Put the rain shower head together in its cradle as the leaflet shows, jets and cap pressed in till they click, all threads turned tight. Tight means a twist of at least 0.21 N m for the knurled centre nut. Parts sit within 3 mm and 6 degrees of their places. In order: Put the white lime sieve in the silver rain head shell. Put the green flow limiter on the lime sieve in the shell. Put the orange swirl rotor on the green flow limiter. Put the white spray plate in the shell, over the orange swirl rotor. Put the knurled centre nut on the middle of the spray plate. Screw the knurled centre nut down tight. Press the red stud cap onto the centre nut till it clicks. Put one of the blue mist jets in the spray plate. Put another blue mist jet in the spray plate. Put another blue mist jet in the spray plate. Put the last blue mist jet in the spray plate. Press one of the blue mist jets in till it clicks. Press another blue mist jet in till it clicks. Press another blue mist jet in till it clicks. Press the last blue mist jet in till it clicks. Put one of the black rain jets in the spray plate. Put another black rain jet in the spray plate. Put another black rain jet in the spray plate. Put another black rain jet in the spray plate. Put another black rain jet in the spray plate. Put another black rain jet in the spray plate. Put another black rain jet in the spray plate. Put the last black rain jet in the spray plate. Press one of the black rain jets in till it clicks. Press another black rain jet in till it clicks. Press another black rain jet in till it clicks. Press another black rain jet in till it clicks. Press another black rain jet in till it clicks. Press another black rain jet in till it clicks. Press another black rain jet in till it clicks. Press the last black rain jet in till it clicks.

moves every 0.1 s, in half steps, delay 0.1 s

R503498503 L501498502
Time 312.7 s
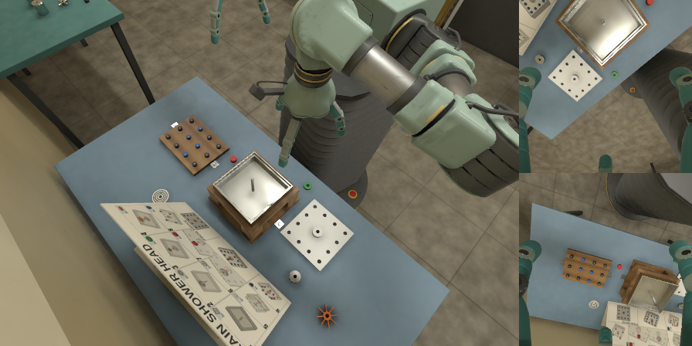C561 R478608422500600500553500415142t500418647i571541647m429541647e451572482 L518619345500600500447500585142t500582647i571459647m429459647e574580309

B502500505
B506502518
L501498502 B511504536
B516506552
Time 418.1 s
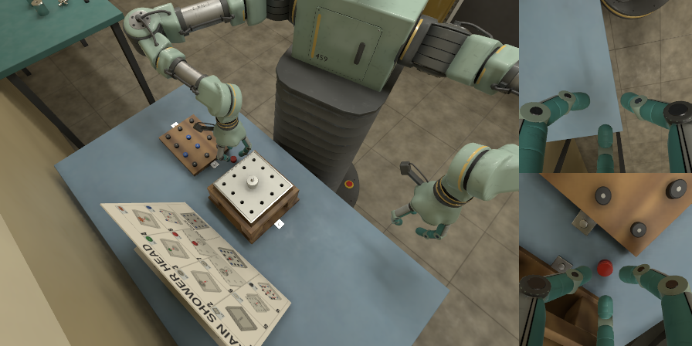C561 R473691378500600500557500582035t500474647i522513647m478512647e421618423 L586660312499600500544500590039t500527646i524486647m476486647e654593328

hold
hold
hold
hold
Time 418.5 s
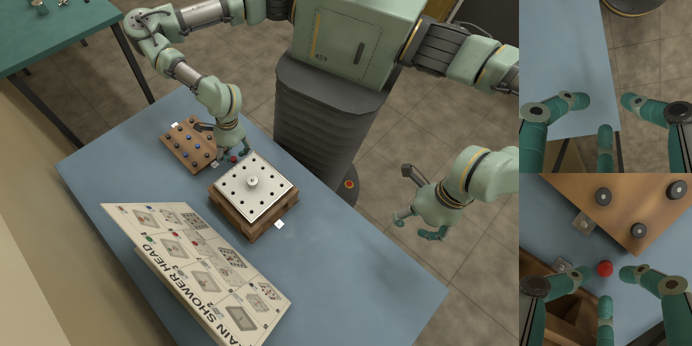C561 R473691378500600500557500582035t500474647i522513647m478512647e421618423 L587661312500600500544500590039t500527646i524486647m476486647e655593328

R499498502
L499498502
hold
hold
L499496502
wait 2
R499510502
R499522502
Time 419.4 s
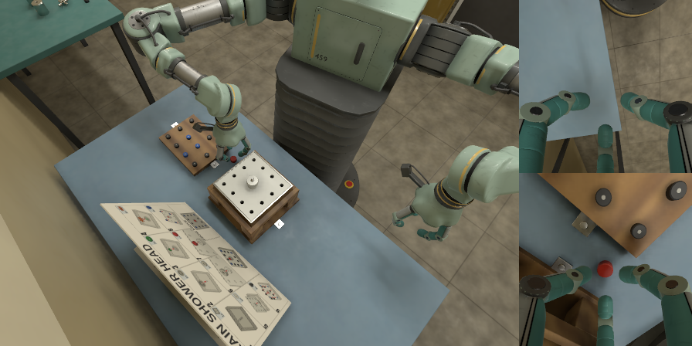C561 R473691378500600500557500582035t500474647i522513647m478512647e421618423 L586661312500600500544500590039t500527646i524486647m476486647e655593328

R499534502e503516495
R499536502
R499532502
R500524502
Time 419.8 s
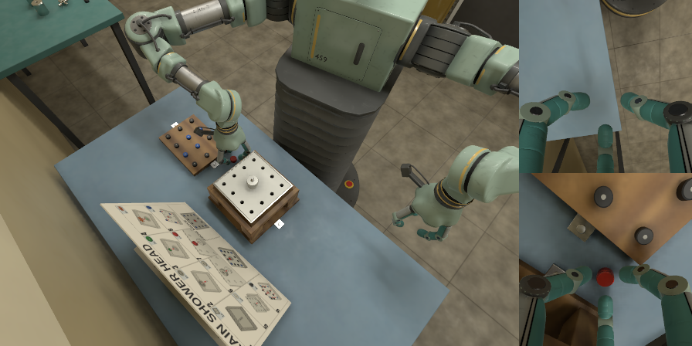C561 R473697378500600500557500582035t500474647i522513647m478512647e421620423 L586661312500600500544500590039t500527646i524486647m476486647e655593328

R500512502
R500504502
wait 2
Rt500506500i496497500m505497500
hold
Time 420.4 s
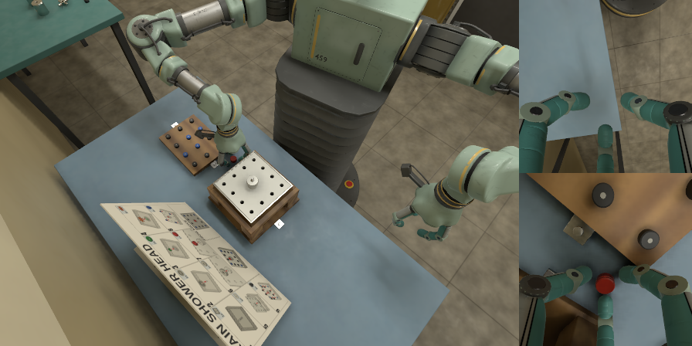C561 R473699378500600500557500582035t500474647i522513647m478512647e421622423 L586661312500600500544500590039t500527646i524486647m476486647e655593328

Rt500506500i495497500m505497500
Rt500506500i495497500m505497500
Rt500506500i495497500m505497500
Rt500506500i495497500m505497500
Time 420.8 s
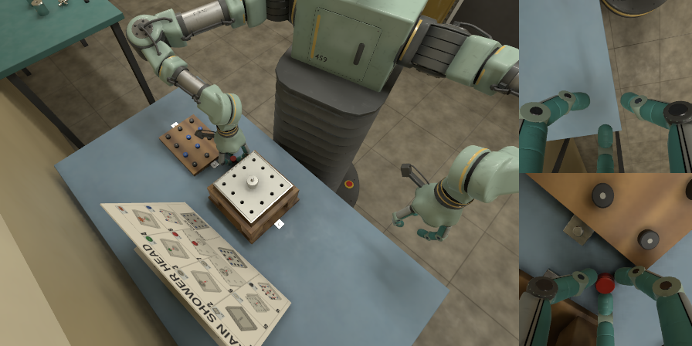C561 R473699378500600500557500582022t500482647i517510647m484509647e421622423 L586661312500600500544500590039t500527646i524486647m476486647e655593328

Rt500505498i494497497m506497497
Rt500513493i483490490m517490490
Rt500521487i474485481m527485480
Rt500523486i472484479m529484478
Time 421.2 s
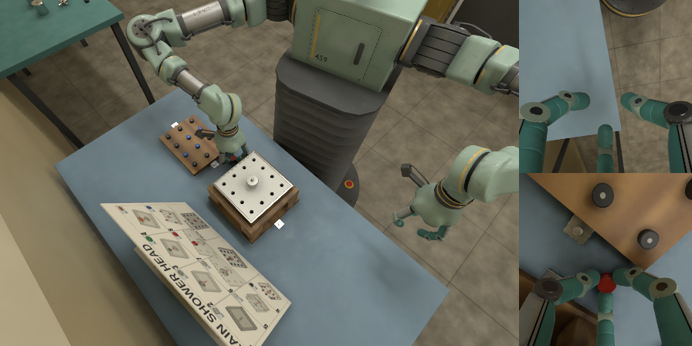C561 R473699378500600500557500582017t500485647i515509647m486508647e421622423 L586661312500600500544500590039t500527646i524486647m476486647e655593328

Rt500521487
hold
hold
R500496502
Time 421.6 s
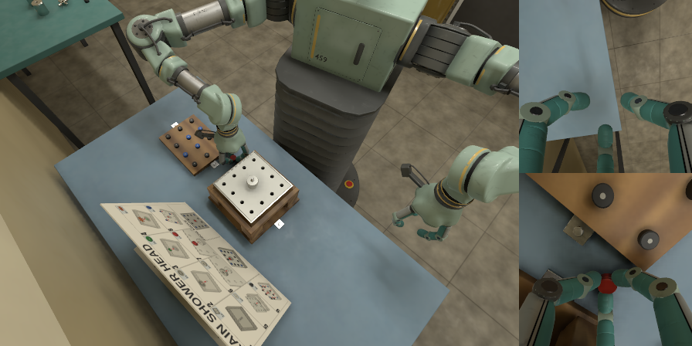C561 R473699378500600500557500582014t500486646i514508646m486508646e421622423 L586661312500600500544500590039t500527646i524486647m476486647e655593328

R500492502
R500486502
R500474502
R500456502
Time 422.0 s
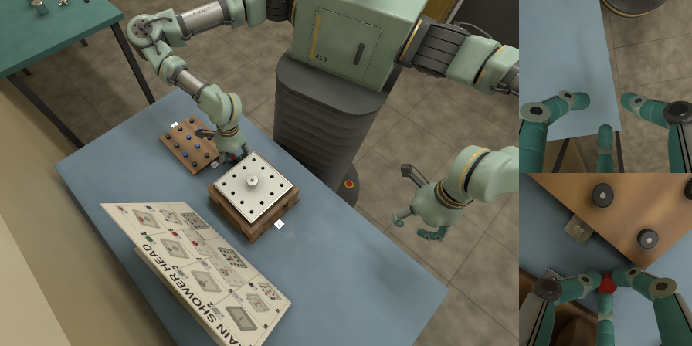C561 R473699378500600500557500582014t500486646i514508646m486508646e421622423 L586661312500600500544500590039t500527646i524486647m476486647e655593328

R504428493
R510394481
R522370460
R533362439
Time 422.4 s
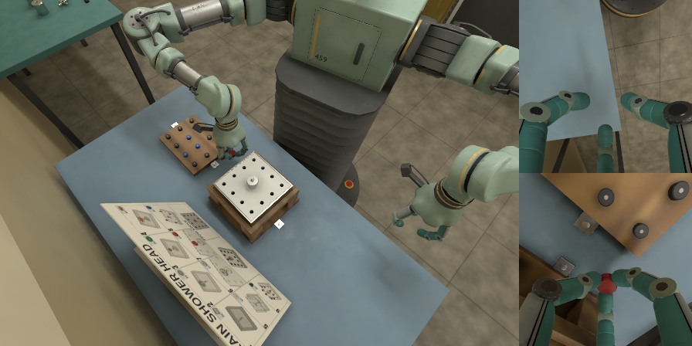C561 R473691377500600500557500582014t500486646i514508646m486508646e421616422 L586661312500600500544500590039t500527646i524486647m476486647e655593328

R548370415
R558384394t500520488i472486480
R564406385
R562432385
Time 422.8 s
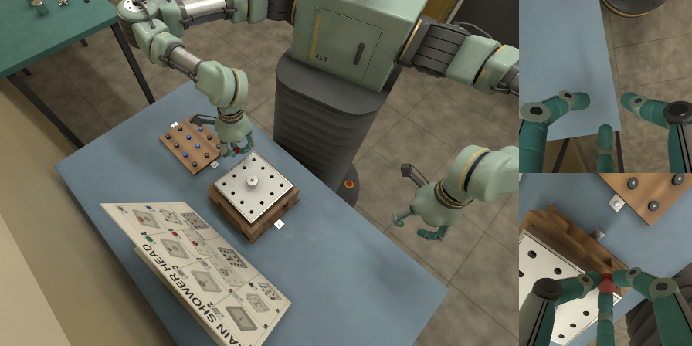C561 R480667363500600500557500582014t500486646i514508646m486508646e427602410 L586661312500600500544500590039t500527646i524486647m476486647e655593328

R554460403
R539486429
R523500458
hold
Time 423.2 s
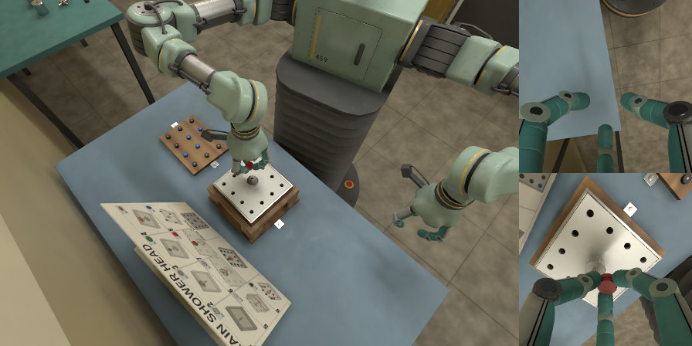C561 R490658346500600501557500582015t500486646i514509646m486508646e439596395 L587661312500600500544500590039t500527646i524486647m476486647e655593328

hold
hold
hold
hold
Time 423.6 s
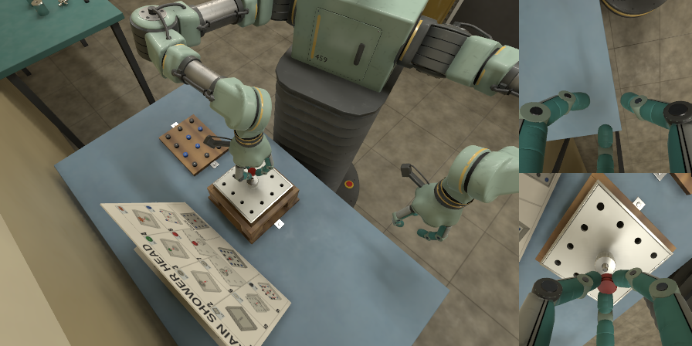C561 R491659343500600500557500582015t500486646i514509646m486508646e441597393 L586661312500600500544500590039t500527646i524486647m476486647e655593328

R498510500i472485480m529485478
R498524499
R496532499
R498530500500498500500
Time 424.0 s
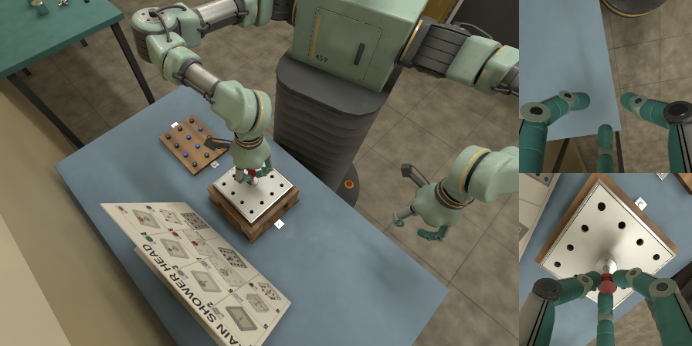C561 R491661343500600500557500582015t500486646i514509646m486508646e440598392 L586661312500600500544500590039t500527646i524486647m476486647e655593328

R499520502500482500500
R501512504500462500500
R501506504498446500500
R501506504498442500500
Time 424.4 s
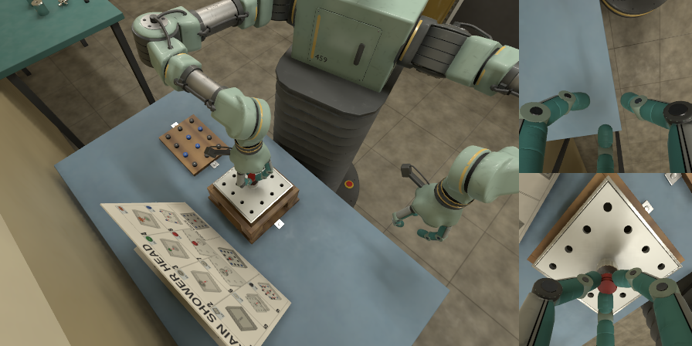C561 R490665342500600500546500589015t500486646i514509646m486508646e440600392 L586661312500600500544500590039t500527646i524486647m476486647e655593328

R500506502500440500500
R500506502500444500500m530486478
R499504502500460500500
hold
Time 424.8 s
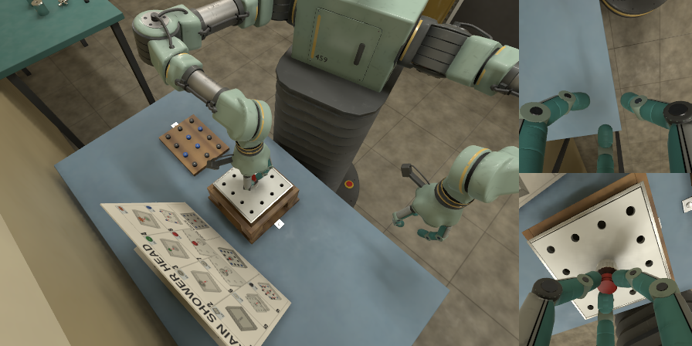C561 R491666342500600500514500599014t500487646i514509646m486508646e441599392 L586661312500600500544500590039t500527646i524486647m476486647e655593328

hold
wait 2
R499502502500500500500t500521487i469484477m532484475
R499508502t500522487i469484476m533483474
R499512502
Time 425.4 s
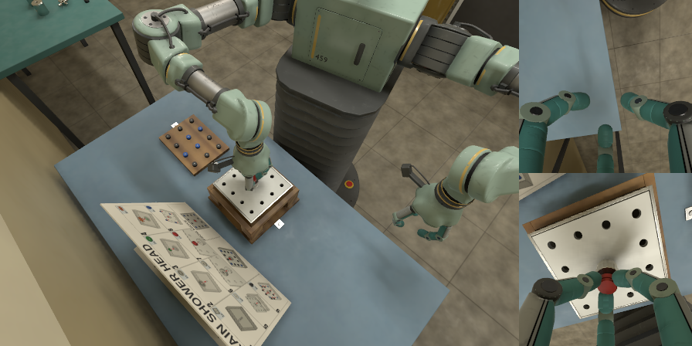C561 R491667342500600500509500600014t500487645i514509646m486508646e441599392 L586661312500600500544500590039t500527646i524486647m476486647e655593328

R499514504
hold
hold
R499510502
